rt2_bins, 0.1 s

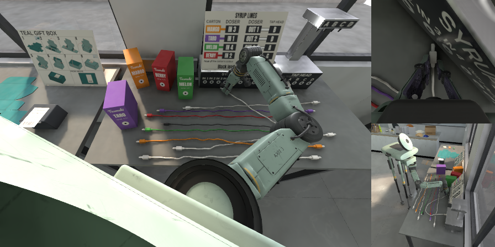R 868 35 26, 15 17 -97, 93 -37 8, 15. Base. Head 24 57. Camera 220 29 554, 50 22 -84, 41 -91 0

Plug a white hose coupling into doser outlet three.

0 124 124 136 128 128 124 236 128 128 128 128 128
